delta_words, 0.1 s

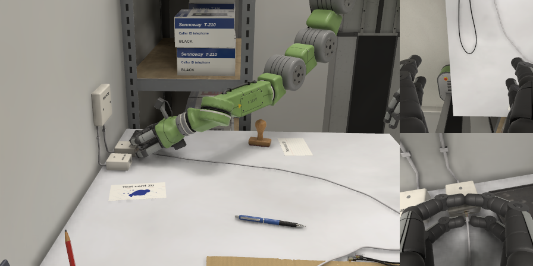R -177 471 1145, -86 46 23, 26 0 97, 0, tips 18 -8 130, 18 5 130, -18 12 131, -18 -10 131. L 490 329 933, 0 100 0, -100 0 7, 126, tips 18 74 147, 18 -74 147, -18 -74 147, -18 74 147. Camera 494, 0 36 93, 100 0 0

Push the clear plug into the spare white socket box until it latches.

R left 1 down 2 near 2 ccw 1 tipright 2t500501499i500497498m500496498r500504499 L right 0
